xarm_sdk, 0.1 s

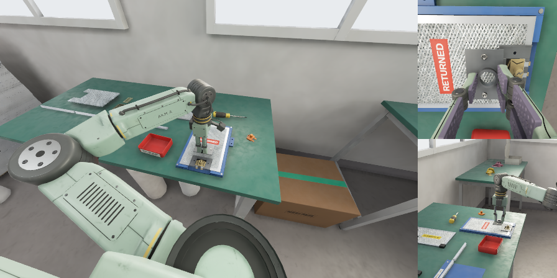R 608 131 70, -1 0 -100, -100 1 1, 29. Base. Head 13 47. Camera 234 18 530, 67 16 -73, 23 -97 0
arm.set_servo_cartesian([608.2, 130.6, 69.6, 179.4, -0.2, -90.5])
arm.set_gripper_position(207)
base.move(0.0, 0.0, 0.0)
head.move(13.3, 46.9)

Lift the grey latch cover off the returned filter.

arm.set_servo_cartesian([632.0, 130.1, 57.6, 180.0, -0.1, -90.4])
arm.set_gripper_position(139)
base.move(-0.1, 0.0, 0.0)
